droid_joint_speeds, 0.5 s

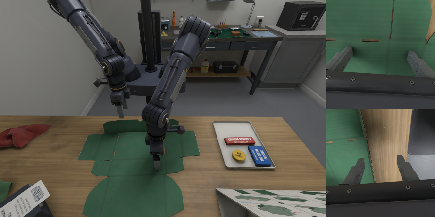R joints -8 35 16 116 -45 43 -34, 403 -88 960, 9 0 -100, -100 -3 -9, 64. L joints -8 63 5 72 -31 53 -59, 574 88 875, 0 0 -100, 100 0 0, 109. Torso joints 577. Base. Camera 916 135 1422, -76 -5 -65, -4 100 -2

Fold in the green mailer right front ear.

[0.04, -0.02, -0.31, 0.45, -0.48, -0.50, 0.33, 0.42, 0.00, 0.00, 0.00, 0.00, 0.00, 0.00, 0.00, 0.00, 0.000, 0.000, 0.000, 0.000]
